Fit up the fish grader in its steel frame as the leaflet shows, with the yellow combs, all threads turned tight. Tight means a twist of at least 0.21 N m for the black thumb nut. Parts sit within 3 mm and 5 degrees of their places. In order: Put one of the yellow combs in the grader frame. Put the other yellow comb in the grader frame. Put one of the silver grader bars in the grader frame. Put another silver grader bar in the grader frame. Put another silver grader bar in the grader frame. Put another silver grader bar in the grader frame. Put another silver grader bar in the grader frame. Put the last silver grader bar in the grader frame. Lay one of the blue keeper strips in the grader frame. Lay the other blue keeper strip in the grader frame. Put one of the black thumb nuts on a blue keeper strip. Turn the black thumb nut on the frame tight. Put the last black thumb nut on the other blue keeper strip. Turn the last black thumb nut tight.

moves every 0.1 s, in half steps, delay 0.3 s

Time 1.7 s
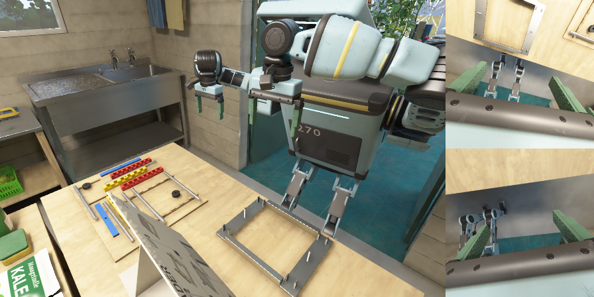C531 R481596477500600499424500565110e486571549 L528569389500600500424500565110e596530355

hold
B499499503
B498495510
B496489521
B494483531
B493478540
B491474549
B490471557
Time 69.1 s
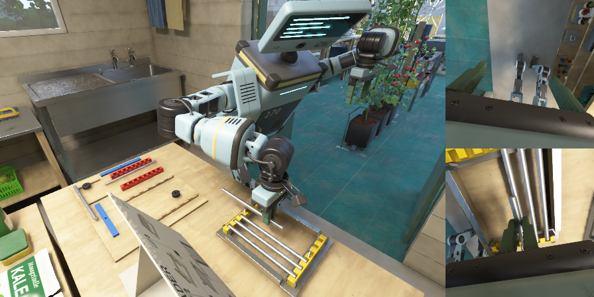C531 R529628361500600500429500429011e461567404 L632584481500600500419500441110e683543537

R542510480
R532506485
R515504491
hold
hold
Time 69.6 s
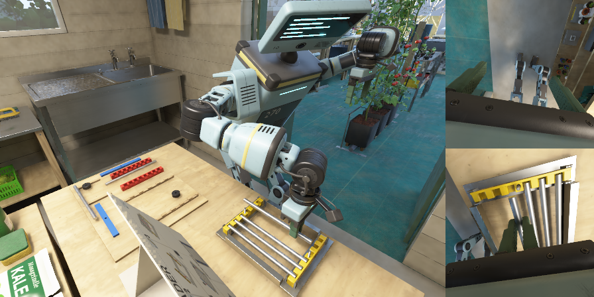C531 R545632354500600500429500429011e481566395 L632584481500600500419500441110e683543537

hold
R502512502
R502526504498500498500
R500534502
R498532502e504500498
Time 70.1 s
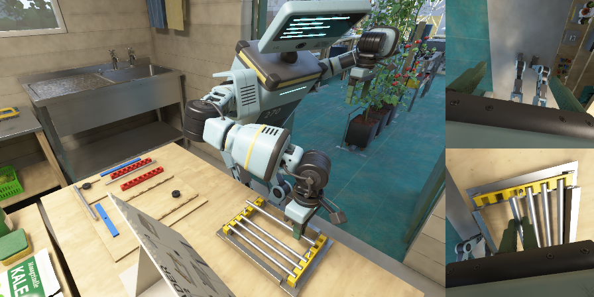C531 R546633354500600500429500429011e481566395 L632584481500600500419500441110e683543537

R500524502
R502512500
R500512500
R500512500
R500512500
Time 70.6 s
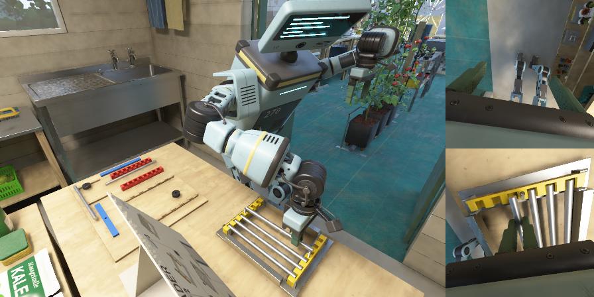C531 R546640354501600499429500429011e482567395 L632584481500600500419500441110e683543538

R500510500
R500506500
R500504500
hold
hold
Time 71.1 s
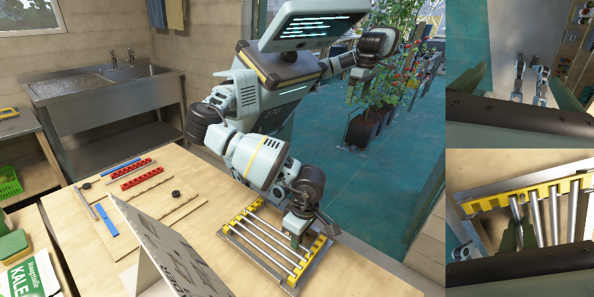C531 R546643354501600499429500429011e482568395 L632584481500600500419500441110e683543538

hold
R500500500500500498510
R500500500500500498507
hold
hold
R500490500
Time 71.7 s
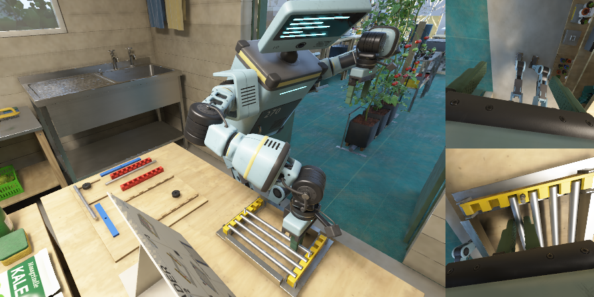C531 R546644354501600500429501429021e483568394 L632584481500600500419500441110e683543538

R500470500
R496450500
R492434503
R469432509500500502508
R436444520
